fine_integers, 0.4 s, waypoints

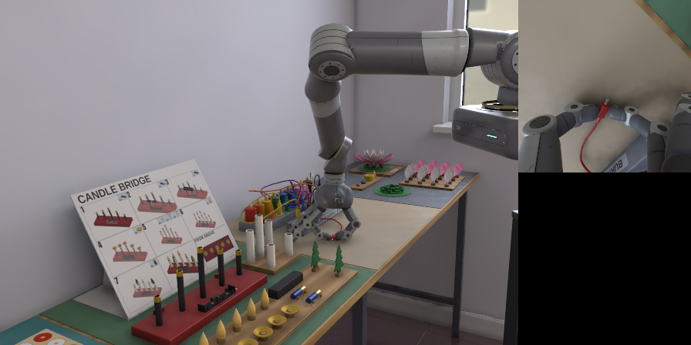R 346 -389 4, 3 -1 -100, 98 -19 3, 12, tips 0 -21 157, 30 123 158, 0 14 160, -30 124 157. Base. Camera 801 1037 570, -16 -96 -23, -98 18 -4
34628,-38941,372,24031,19840,352,1186,0,-2088,15748,3034,12333,15830,0,1428,16047,-3034,12423,15712,0,0,0

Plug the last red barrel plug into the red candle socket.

34740,-38846,229,24006,19838,376,0,0,-1535,15578,3034,11143,16786,0,928,15647,-3034,11334,16601,8,0,5
